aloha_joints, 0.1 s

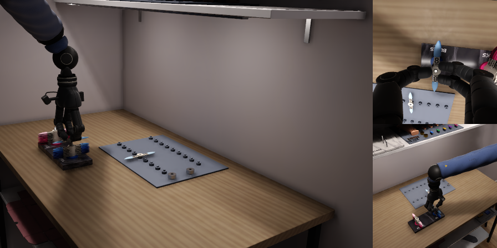R joints -6 129 0 119 -67 28 72, 536 -595 84, -4 -5 -100, 58 81 -6, 10, tips 0 -17 159, 15 16 160, -15 16 160. Torso joints 415. Base. Camera -592 -1293 534, 92 26 -29, 28 -96 3
[-0.109, 2.248, -0.004, 2.082, -1.162, 0.487, 1.263, 0.06, 0.000, -0.017, 0.159, 0.015, 0.016, 0.160, -0.015, 0.016, 0.160, 0.415, 0.000, 0.000, 0.000]

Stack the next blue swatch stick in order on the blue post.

[-0.111, 2.246, -0.005, 2.083, -1.160, 0.483, 1.263, 0.00, 0.000, -0.013, 0.157, 0.015, 0.013, 0.158, -0.015, 0.013, 0.158, 0.415, 0.000, 0.000, 0.000]
